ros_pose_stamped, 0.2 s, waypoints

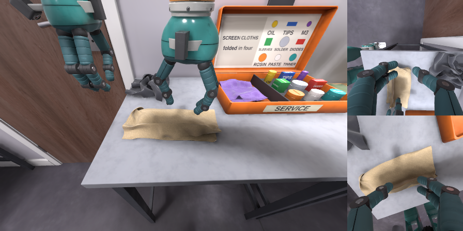R 404 -23 78, 1 0 -100, -34 -94 0, 50, tips 0 -34 145, 12 33 146, -12 33 146. L 434 152 117, 0 0 -100, 100 -1 0, 30, tips 0 24 145, 12 -23 146, -12 -23 147. Base. Head 0 42. Camera 192 0 228, 74 0 -67, 0 -100 0
right_pose: {position: {x: 0.4042, y: -0.0234, z: 0.0778}, orientation: {x: -0.985, y: 0.173, z: -0.003, w: 0.000}}
right_gripper: {position: 0.0500}
right_thumb: {thumb_x: 0.0000, thumb_y: -0.0341, thumb_z: 0.1453}
right_index: {index_x: 0.0115, index_y: 0.0331, index_z: 0.1465}
right_middle: {middle_x: -0.0115, middle_y: 0.0329, middle_z: 0.1463}
left_pose: {position: {x: 0.4341, y: 0.1521, z: 0.1170}, orientation: {x: 0.711, y: 0.703, z: 0.000, w: 0.001}}
left_gripper: {position: 0.0297}
left_thumb: {thumb_x: 0.0000, thumb_y: 0.0239, thumb_z: 0.1453}
left_index: {index_x: 0.0115, index_y: -0.0230, index_z: 0.1465}
left_middle: {middle_x: -0.0115, middle_y: -0.0229, middle_z: 0.1468}
base: {forward: 0.0000, left: 0.0000, turn_left: 0.000}
head: {pan: 0.001, tilt: 0.734}

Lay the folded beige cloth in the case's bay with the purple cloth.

right_pose: {position: {x: 0.4092, y: -0.0084, z: 0.0678}, orientation: {x: -0.999, y: 0.043, z: -0.003, w: 0.000}}
right_gripper: {position: 0.0502}
right_thumb: {thumb_x: 0.0000, thumb_y: -0.0342, thumb_z: 0.1453}
right_index: {index_x: 0.0115, index_y: 0.0333, index_z: 0.1464}
right_middle: {middle_x: -0.0115, middle_y: 0.0330, middle_z: 0.1462}
left_pose: {position: {x: 0.4541, y: 0.1622, z: 0.1220}, orientation: {x: 0.714, y: 0.700, z: 0.000, w: 0.000}}
left_gripper: {position: 0.0301}
left_thumb: {thumb_x: 0.0000, thumb_y: 0.0239, thumb_z: 0.1454}
left_index: {index_x: 0.0115, index_y: -0.0231, index_z: 0.1464}
left_middle: {middle_x: -0.0115, middle_y: -0.0228, middle_z: 0.1468}
base: {forward: 0.0000, left: 0.0004, turn_left: 0.000}
head: {pan: -0.002, tilt: 0.734}
